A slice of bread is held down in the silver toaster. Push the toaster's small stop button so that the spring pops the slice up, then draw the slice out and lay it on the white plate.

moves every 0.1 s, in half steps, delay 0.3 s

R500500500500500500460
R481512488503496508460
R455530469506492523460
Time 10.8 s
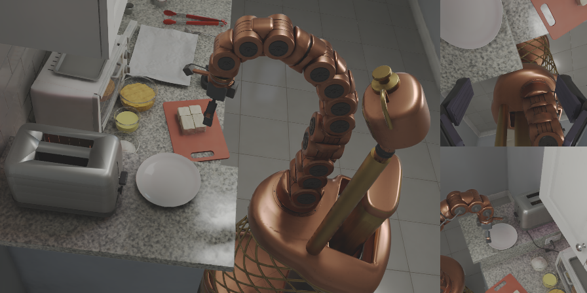C552 R533741470500600500534500594096e590682467

R438540457507488533460
R435544453506488535460
R435542453506488537460
R433542453506486537460
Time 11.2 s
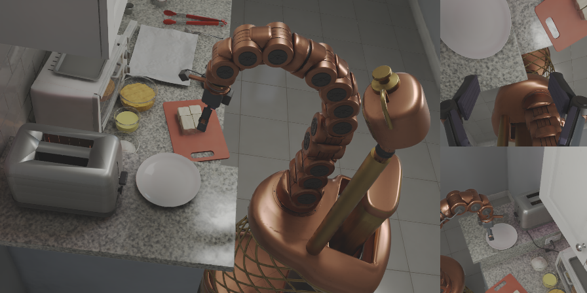C552 R524747464487599503529501596074e591684462

R435542453506486537460
R433542453506486539460
R435544451506486539463
R435542453506486537500
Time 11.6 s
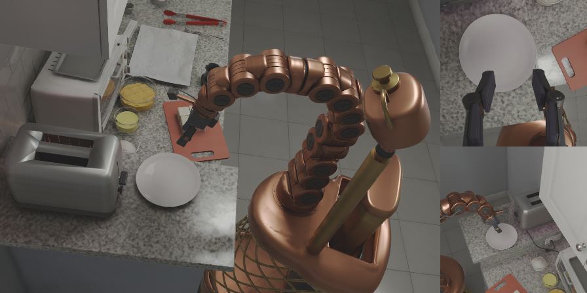C552 R510756454462592505519502598037e592688454

R435542451506488537500
R435542453506488537500
R451532465505490529500
R480516484
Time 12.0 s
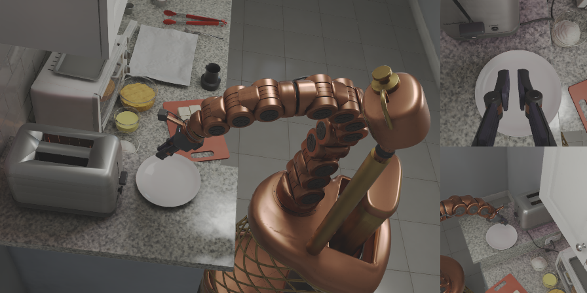C552 R494766442437577505508501600000e590695445

R498502498499498506500
R502498500
hold
R490514501
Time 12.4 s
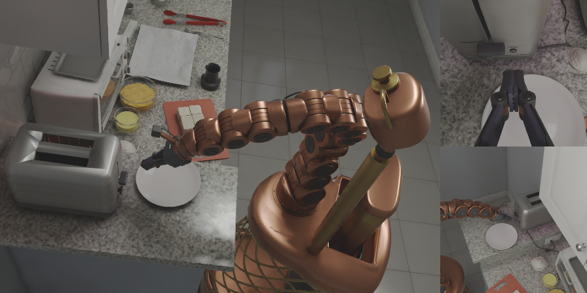C552 R489769439430571504505500600000e588700440

R476536503
R465550504
R464552502
R466554502
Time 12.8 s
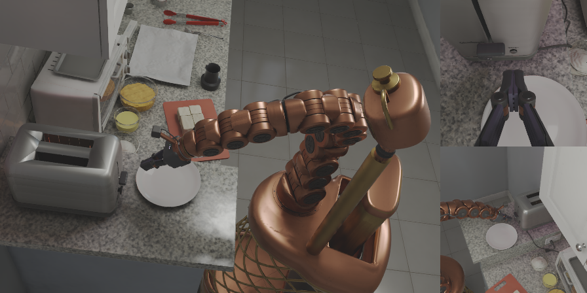C552 R487773439430571503505500600000e585701440

R465552504
R471534505
R479518504
R488504501
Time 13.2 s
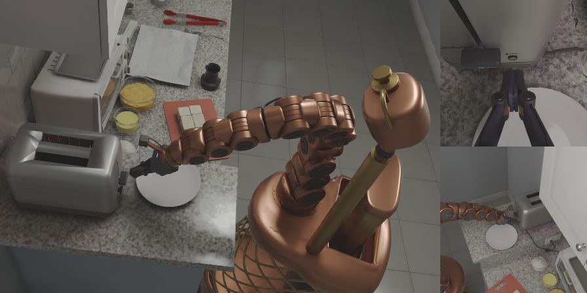C552 R478785439430571503505500600000e574707439

R488500501
R492500501
hold
R496500500
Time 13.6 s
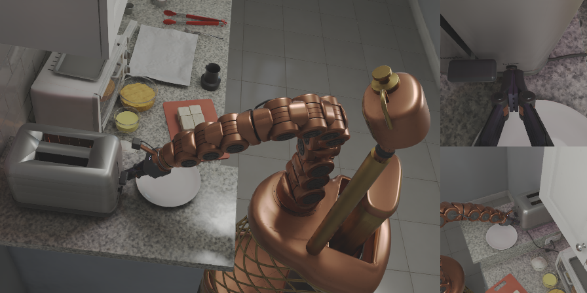C552 R476786440430571503505500600000e570708439

hold
hold
hold
R502496500500500500530
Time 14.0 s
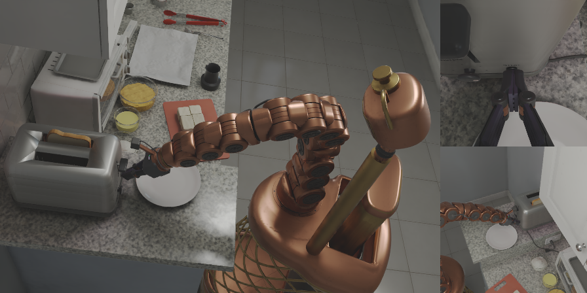C552 R476786440430571503505500600000e570708439

R528472497
R557444496
R559420494500500502500
R539406496502500504500
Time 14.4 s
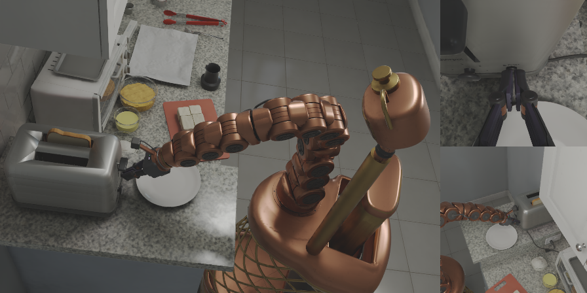C552 R478784440430571503505500600011e573707439

R519400496502500504500
R500396496500500504500
R480402498500500504500
R460412500502500504500
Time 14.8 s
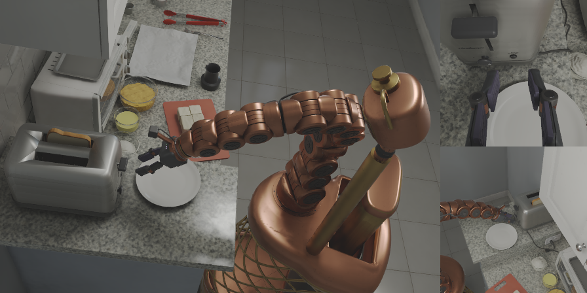C552 R487765439427569503505500600036e588699441

R439436502
R423456502500500502500
R411476505
R409490504
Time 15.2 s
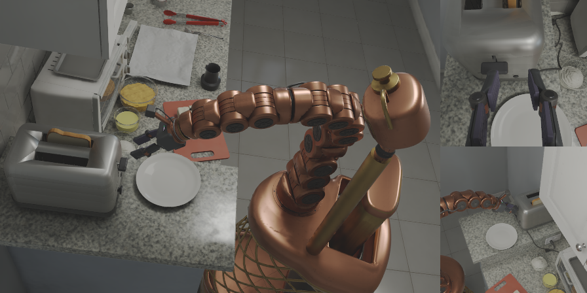C552 R477745438426567504505500600036e585694442

R409494504
R413494505
R445500504
hold
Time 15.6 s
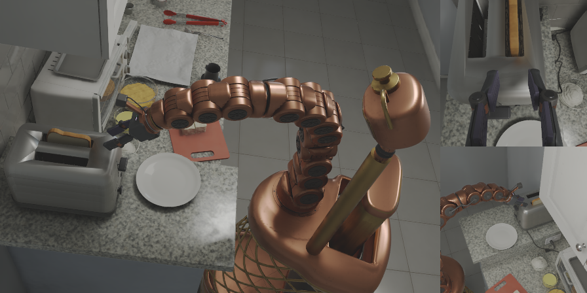C552 R460743439426568504505500600036e566696444

hold
R500498500
hold
hold
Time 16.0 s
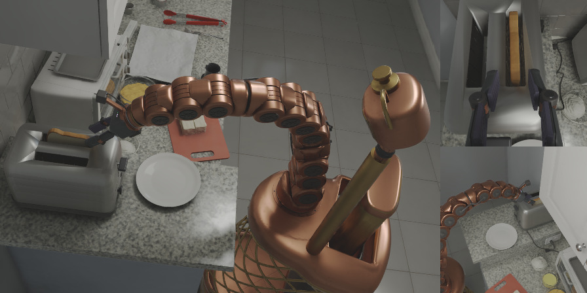C552 R454743439426567504505500600036e560699445

R470508503
R441514504500500500494
R429520507
R437520507
R453518507
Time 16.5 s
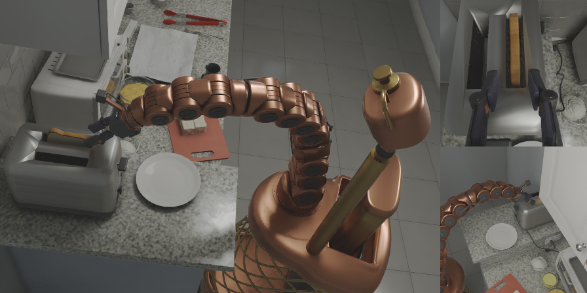C552 R449743439426567504505500600036e553701446

R471514505
R490504503
hold
R500500500500500500479
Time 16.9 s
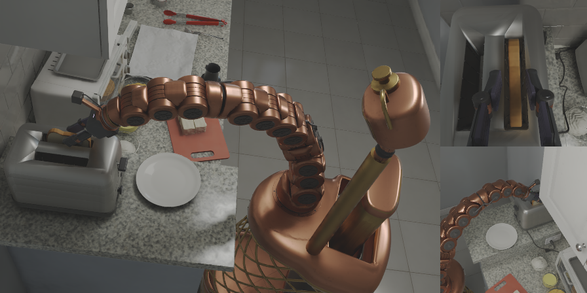C552 R437747440426567504505500600030e543707447

hold
R500500500
hold
hold
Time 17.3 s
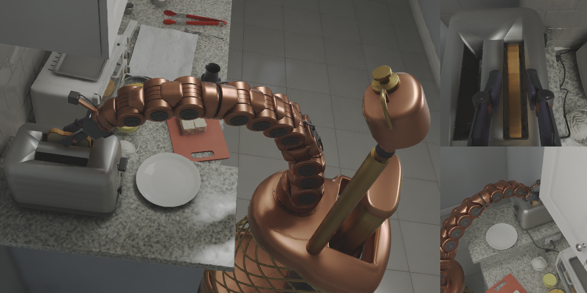C552 R436747440426567504505500600026e542707447

hold
hold
hold
R500482500
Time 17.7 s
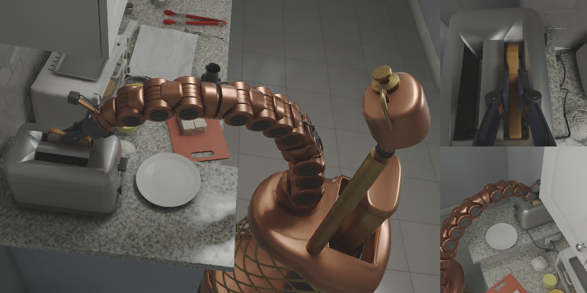C552 R436747440426567504505500600009e542707447

R500460498
R500436498
R500424498
R498430500
R498440500e480500500
R498444500e479504492
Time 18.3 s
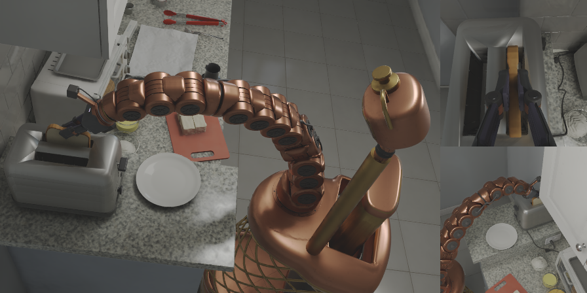C552 R437735440426567504505500600008e541706448

R500462498e481510492
R498484502e490508497
Re500502500
R500500500
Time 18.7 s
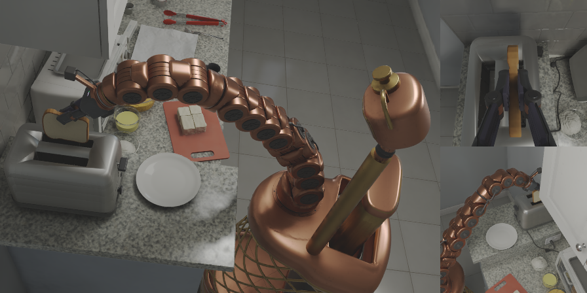C552 R436724440426567503505500600008e536706448

hold
R500498502
hold
hold
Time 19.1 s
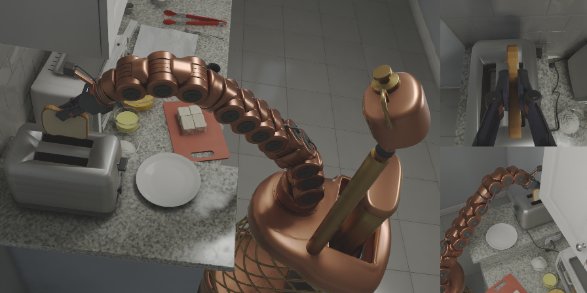C552 R436724440426567504505500600008e536707448

hold
R520500502496498502500
R542500504492496499500
R558496506490496499500
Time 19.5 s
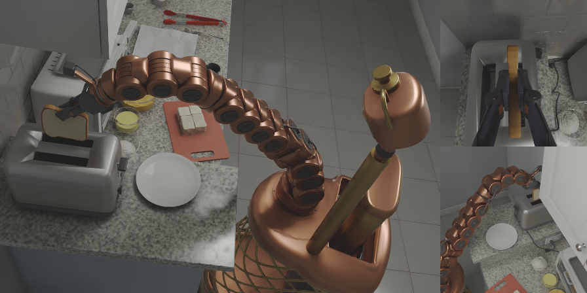C552 R436723440426567504505500600008e535707448

R550500505490496499500
R560502504488496497500
R576500508484494496500e580464523
R587498511484494496500e590464528
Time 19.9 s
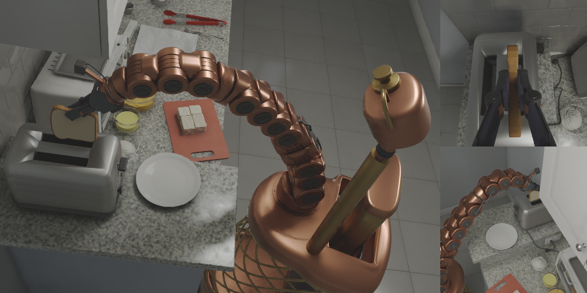C552 R445724441426567498502505600008e549697452

R599498515480494496500
R608498507478492496500
R608498509478490496500
R608504509478490496500
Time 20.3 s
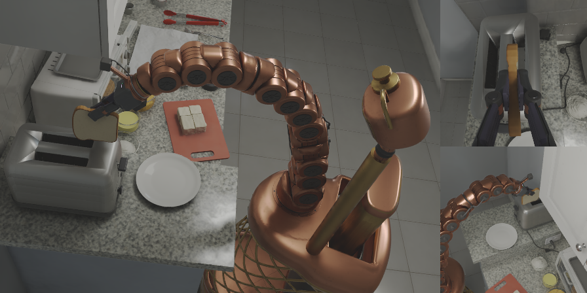C552 R461723443427567488499516599008e569689459

R605514511476490495500
R601530511475490493500
R591550512473488493500
R577566510473488493500
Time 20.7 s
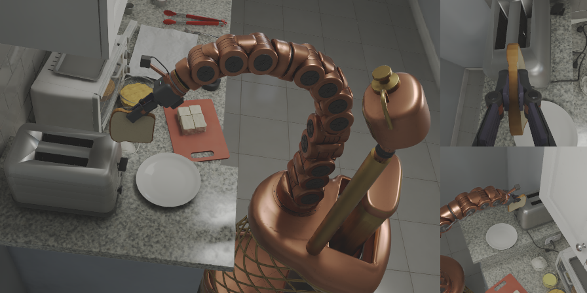C552 R484724445429565472492532594008e591686472

R556584506473488493500
R536596504474490495500
R518604502476490495500
R508608499481492494500
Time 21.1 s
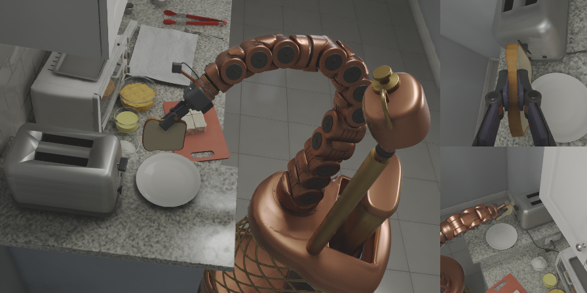C552 R503736447434559453486551585008e603694492

R502608498481492494500
R500602500480492496500
R500598504482492496500
R497584510484496496500
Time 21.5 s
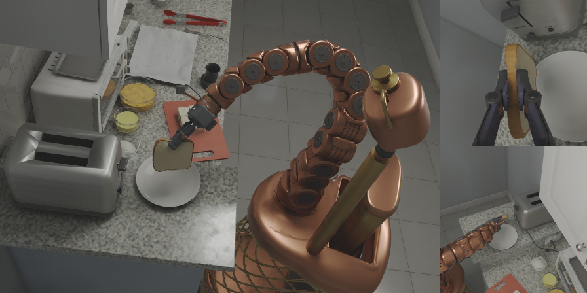C552 R506762447440550438482567572008e597713508

R499564514486498497500e480562538
R496546520488498495500e485538527
R493538523490500495500e486528523
R493536525492500495500e488528523
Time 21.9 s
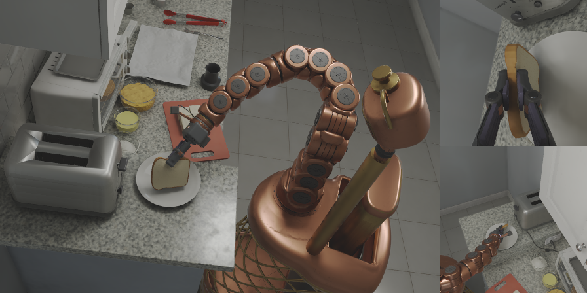C552 R506779448444543430480576562008e591732520

R493536523490500495500e485532525
R494536521490500497500e486530523
R497522514e491514511
Re498502502
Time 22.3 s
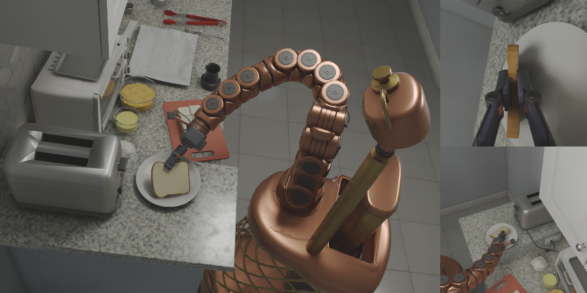C552 R505787453445539426482581556008e588740526

hold
hold
R500500500500500498522
hold
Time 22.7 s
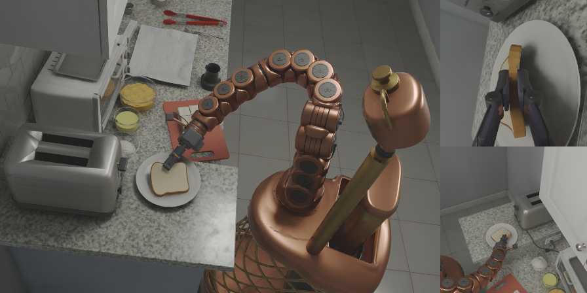C552 R504791455445537425483583553008e587742527

R500500500500500500500
hold
hold
hold
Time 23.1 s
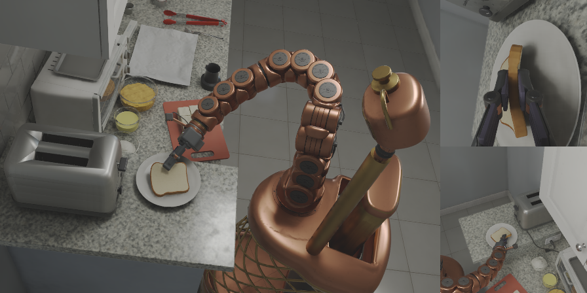C552 R504791455446538425484583553017e587742527

R500500504
R502500516
R505498531e509486507
R506492535e510476505
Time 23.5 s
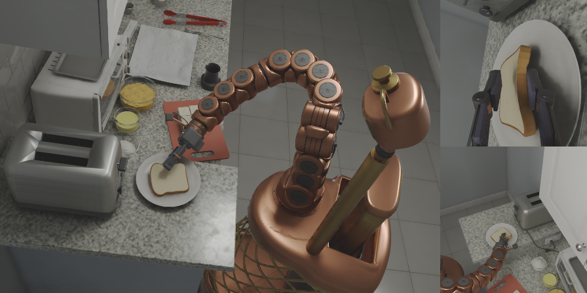C552 R504791455446537425483583553030e587742527

R507482533500500500534e512470501
R507460531e517458494
R505436529
R504414523
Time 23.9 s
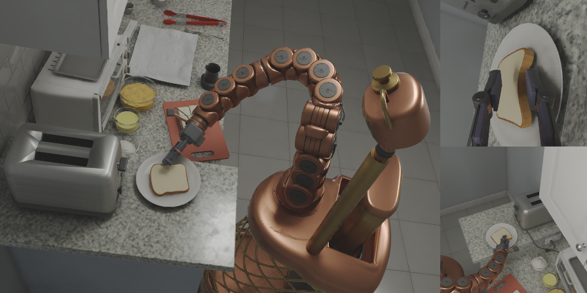C552 R505790461445538425483583554030e589737528

R502408518
R501442508
R500480502
hold
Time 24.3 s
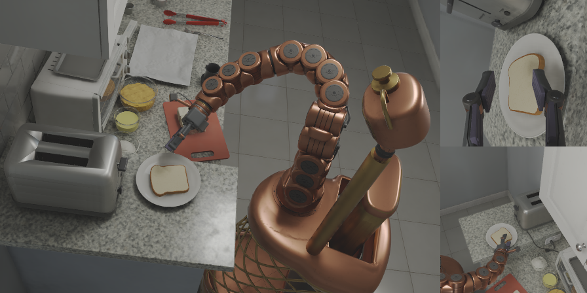C552 R506773467445538425484583554059e594724524

hold
hold
hold
hold
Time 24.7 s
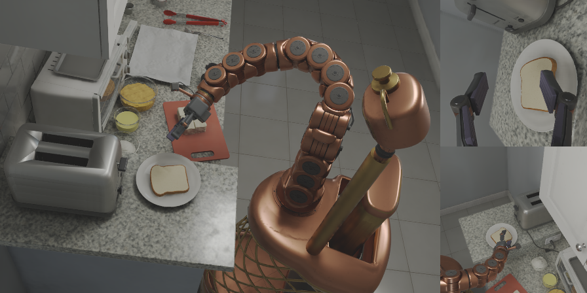C552 R506770467445538425484583554064e595723524

hold
hold
hold
hold
